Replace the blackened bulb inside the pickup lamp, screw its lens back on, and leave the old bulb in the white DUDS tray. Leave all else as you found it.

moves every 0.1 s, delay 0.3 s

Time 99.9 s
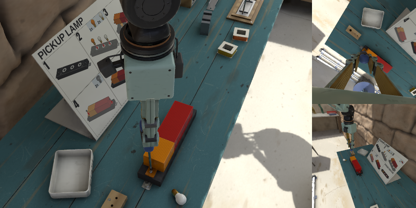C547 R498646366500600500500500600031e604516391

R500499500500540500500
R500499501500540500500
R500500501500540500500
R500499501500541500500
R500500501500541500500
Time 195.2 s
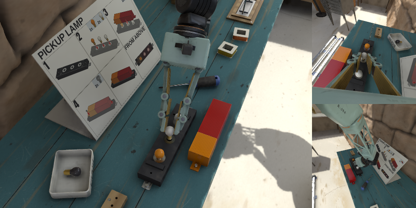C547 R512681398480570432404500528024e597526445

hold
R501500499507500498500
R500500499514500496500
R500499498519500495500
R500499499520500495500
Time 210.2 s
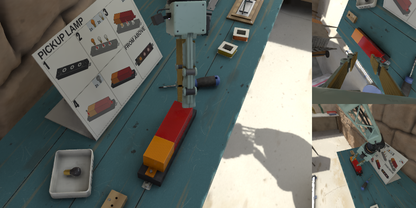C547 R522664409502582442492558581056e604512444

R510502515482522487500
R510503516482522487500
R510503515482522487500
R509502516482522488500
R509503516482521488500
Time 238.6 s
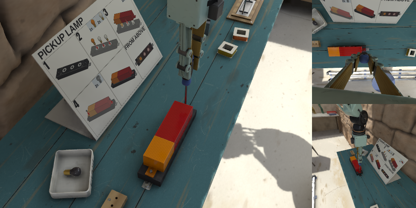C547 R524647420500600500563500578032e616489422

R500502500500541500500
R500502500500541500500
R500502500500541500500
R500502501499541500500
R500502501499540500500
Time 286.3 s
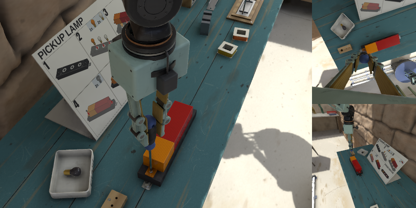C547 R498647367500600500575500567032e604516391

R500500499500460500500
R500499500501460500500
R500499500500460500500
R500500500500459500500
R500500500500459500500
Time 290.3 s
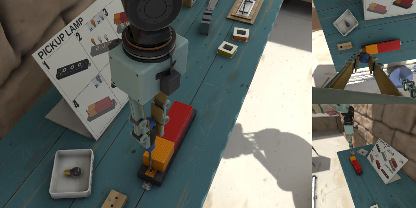C547 R498648366500600500574500567032e604516391

R500502500499541500500
R500502500500540500500
R500502500500540500500
R501502500500541500500
R500502500499540501500
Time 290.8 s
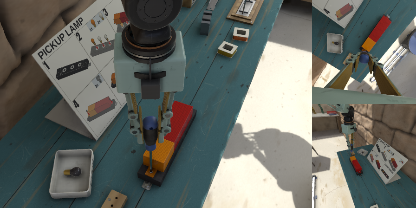C547 R498648366500600500600500497032e604516391

R500502500500540500500
R500502500500540500500
R500502500500540500500
R500502500500530500500
R499502500500514500500
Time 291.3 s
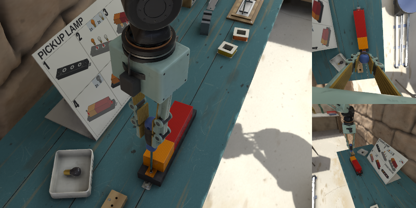C547 R498648366500600500571500429032e604516391

R500502500
hold
hold
R500500500
R500497500
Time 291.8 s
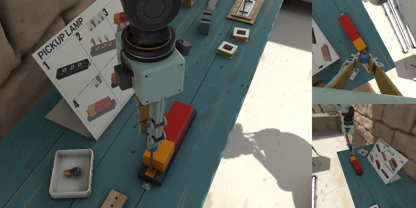C547 R498648366500600500542500409032e604517391

R500496500500489500500
R500496500500473500500
R500499500500462500500
R500500500500459500500
R500500500500460500500
R500500500500460500500
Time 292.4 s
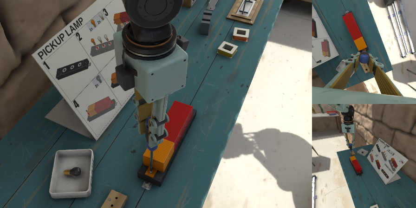C547 R498647366500600500559500419032e604515391

R500500500500460500500
R500499501500460500500
R500499501500460500500
R500500500500459500500
R499500500500459500500
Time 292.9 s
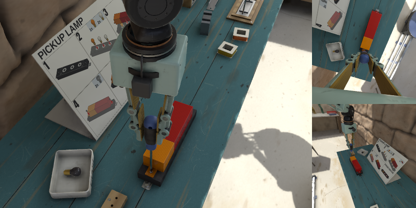C547 R498647366500600500598500482032e604515391

R499500500500460500500
R500499500500460500500
R500500500500460500500
R500500500501459500500
R500500500501459500500
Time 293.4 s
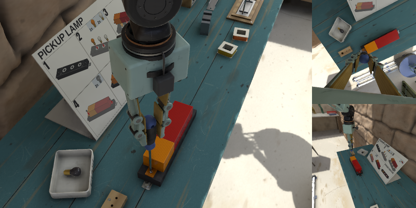C547 R498647366500600500583500555032e604516391

R500500499500460500500
R500499500500460500500
R500500500500460500500
R500499500500459500500
R500500500500459500500
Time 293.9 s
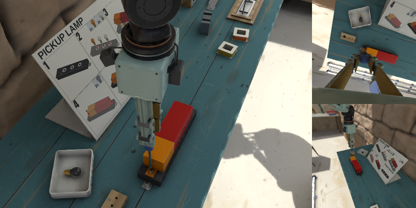C547 R498647366500600500521500598032e604516391

R500500500500459500500
R500500500500460500500
R500499500500460500500
R500499500500460500500
R500500500500459500500
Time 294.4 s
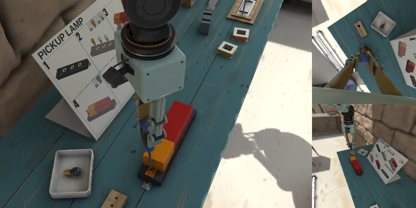C547 R498647366500600500448500585032e604516391

R500500499500459500500
R500500499500460500500
R501499500500460500500
R501500500500460500500
R500500500500459500500
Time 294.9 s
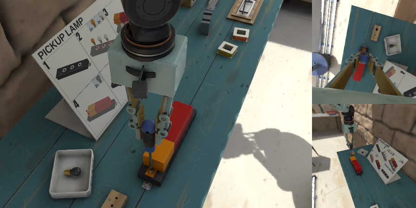C547 R498647366500600500403500525032e604516391

R500501500500469500500
R500505500500489500500
R500506500500510500500
R500504500500526500500
R500502500500536500500
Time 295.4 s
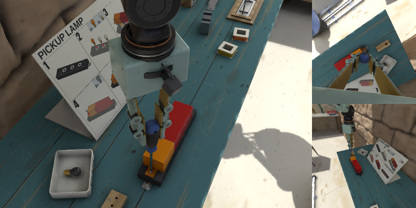C547 R498647366500600500410500456032e604516391

R500502500500540500500
R500502500500541500500
R500502501500541500500
R500502501500542500500
R500502501500542500500
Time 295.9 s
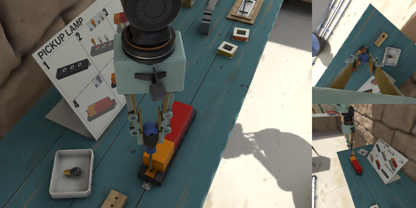C547 R498648366500600500400500501032e604517391

R500502500500542500500
R500502500500541500500
R500502500500541500500
R500502500500541500500
R500502500500541500500
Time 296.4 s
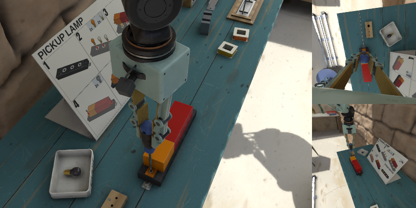C547 R498648366500600500429500570032e604516391

R500502500500540500500
R501502501500540500500
R501502501500541500500
R500502500500541499500
R500502500500541499500
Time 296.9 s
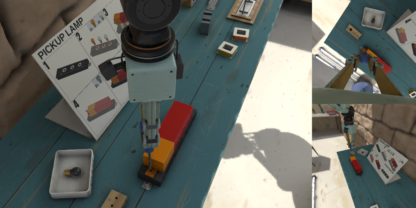C547 R498648366500600500496500600032e604516391

R500502500500540500500
R501502500500540500500
R500502500499541500500
R500502500499541500500
R500502500499540500500
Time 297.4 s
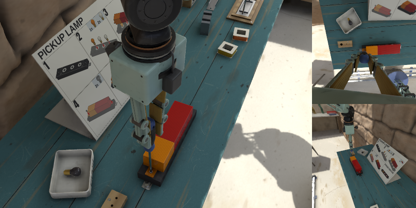C547 R498648366500600500566500575032e604516391

R500502499500540500500
R500502499500541500500
R500502500499542500500
R500502500499542500500
R500502500499541500500
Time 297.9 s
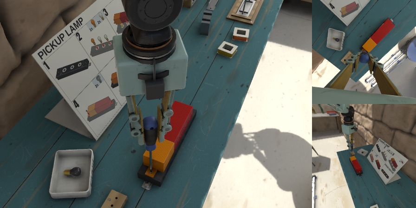C547 R498648366500600500600500510032e604516391

R500502499500541500500
R500502500500541501500
R500502500499540500500
R500502500499533501500
R499502500500517500500
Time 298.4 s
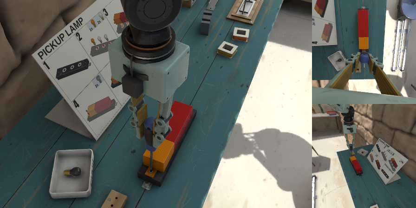C547 R498648366500600500578500437032e604517391

R499502500500505500500
R500502500
hold
R500501500
R500498500
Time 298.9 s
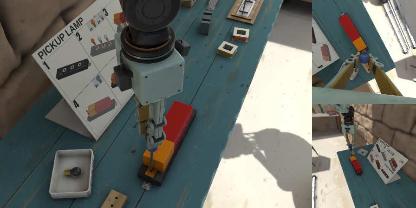C547 R498648366501600500543500410032e603517391

R500496500500492500500
R501496500500476500500
R500498500500464500500
R500500500500460500500
R500499501500460500500
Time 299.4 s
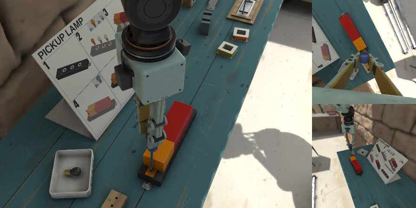C547 R498647366500600500547500412032e604516391

R500500501500460500500
R499500500500460500500
R499500500500459500500
R500499500500459500500
R500500500500460500500
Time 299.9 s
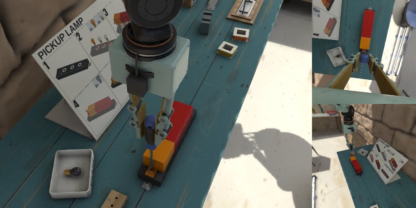C547 R499647367500600500596500472032e604516391

R500500500500460500500
R500500500500459500500
R500500500500459500500
R500499500500459500500
R500499500500460500500
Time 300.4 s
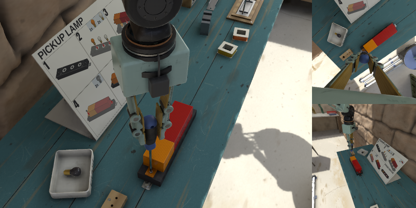C547 R498647366500600500592500540032e604516391

R500499500500460500500
R499500500501460500500
R499500500501460500500
R500500499500460500500
R500500499500459500500
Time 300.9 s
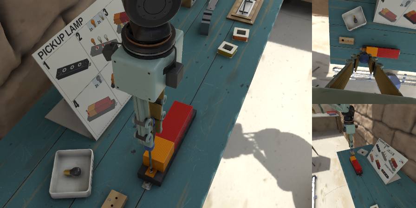C547 R498647366500600500539500592032e604516391

R500500500500459500500
R500500500500460500500
R500499500500460500500
R500499500500459500500
R500500500500459500500
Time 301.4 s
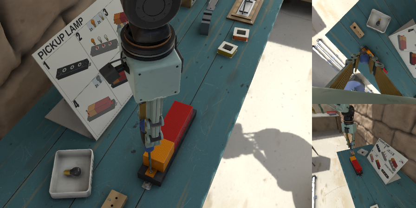C547 R498647366500600500464500593032e604516391

R501500499500460500500
R501500499500460500500
R500499500500459500500
R500499500500459500500
R500500500500460500500
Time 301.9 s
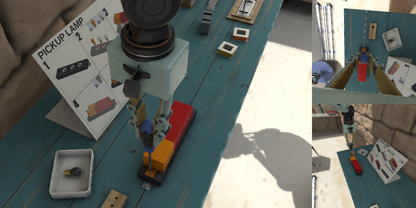C547 R498647366500600500409500542032e604516391

R500500500500460500500
R500501500500466500500
R501504500500484500500
R501506500500505500500
R500505500500524500500
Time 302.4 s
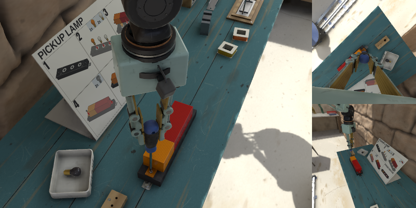C547 R498647366500600500408500461032e604516391

R500502500500536500500
R500502500500540500500
R500502500500541500500
R500502501500541500500
R499502501500541500500
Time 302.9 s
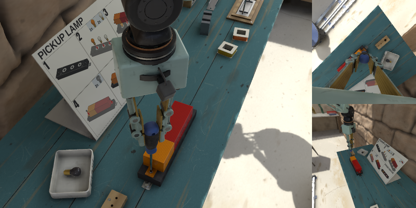C547 R498648366500600500401500483032e604516391

R500502501500541500500
R500502500500541500500
R500502500500541500500
R500502500500541500500
R500502501500541500500
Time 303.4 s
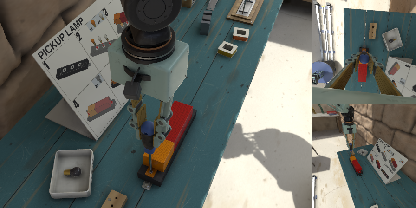C547 R498648366500600500417500556032e604517391

R500502501500541500500
R500502500500541500500
R500502500500541500500
R501502500500541500500
R500502500500541500500
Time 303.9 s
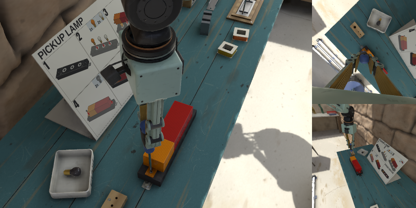C547 R498648366500600500478500597032e604517391

R500502500500541500500
R500502500500541500500
R500502500500541500500
R500502500499542500500
R500502500499542500500
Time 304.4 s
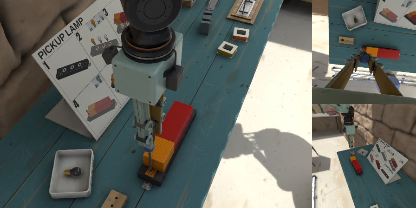C547 R498648366500600500551500586032e604517391

R500502500500542500500
R500502500500542500500
R500502500500542500500
R500502500499537501500
R500502500499522500500
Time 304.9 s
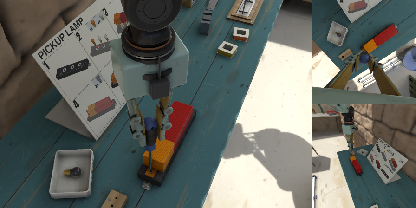C547 R498648366500600500596500528032e604517391

hold
R500502500500503500500
hold
hold
R500502500500517500500
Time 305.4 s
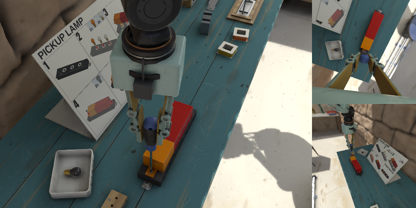C547 R498648366500600500598500481032e604517391

R500502500500532500500
R500502500500538500500
R500502500500536500500
R500502500500524500500
hold
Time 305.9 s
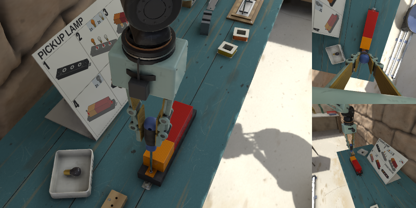C547 R498648366500600500592500460032e604517391

hold
hold
R500502500500501500500
R500500500500499500500
R500491500
R500479501499500500500
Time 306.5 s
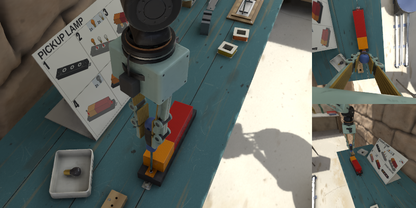C547 R498648366500600500575500434032e604517391

R503468505496500500500
R506467510491499498500
R510468519483498496500
R514470527475497494500
R517476534470497494500
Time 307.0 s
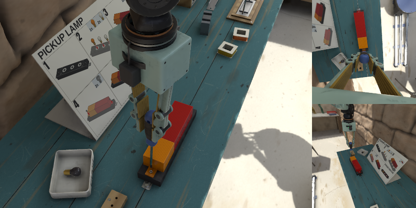C547 R499641367500600498576499434032e606512392

R518485536467498495500
R519498538467500496500
R520508540467502498500
R520514540467506500500
R520516540468509502500
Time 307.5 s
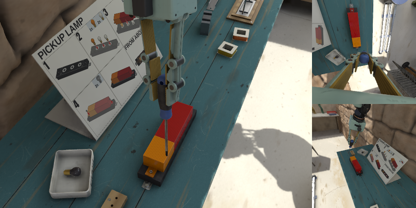C547 R507627380506591459577470444032e609500419

R519517540471512504500
R519517540473514505500
R520517540476517507500
R519517541479520508500
R520518541483522508500
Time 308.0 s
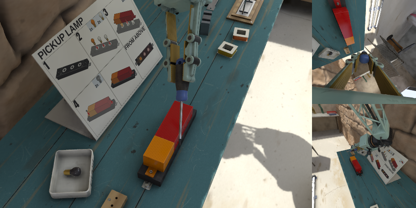C547 R517634401494556417573446458032e608507453

R520519541488524507500
R520519540493526507500
R520520540498527507500
R518525538505526507500
R517529535510525506500
